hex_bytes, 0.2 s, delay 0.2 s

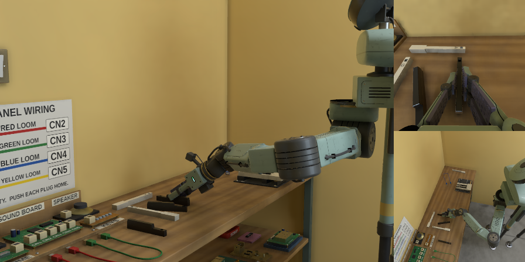R -71 411 1482, -68 59 43, 54 1 84, 12. Base. Camera 440, 0 14 99, 100 0 0

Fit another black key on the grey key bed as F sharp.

949818705800800800FFF800800800
